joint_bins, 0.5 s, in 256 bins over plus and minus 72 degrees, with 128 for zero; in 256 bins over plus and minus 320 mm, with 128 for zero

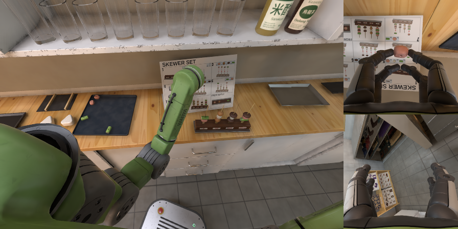R joints 47 -15 51 87 84 129 -14, 215 -616 100, -44 -61 -66, -1 74 -68, 126, tips 18 -74 147, 18 74 147, -18 74 147, -18 -74 147. L joints -16 9 38 98 95 147 57, 587 154 190, 56 25 -79, -44 90 -3, 27, tips 19 21 146, 18 -22 146, -18 -9 142, -18 8 142. Torso joints 677. Base. Head 19 52. Camera 104 24 666, 58 20 -79, 33 -94 0

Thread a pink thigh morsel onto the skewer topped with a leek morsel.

128 128 128 128 128 128 128 255 128 128 128 128 128 128 128 128 128 128 128 128 101 141 145 92 91 151 126 25 128 128 128 128 128 128 128 128 128 128 128 128 128 128 128 128 128 128
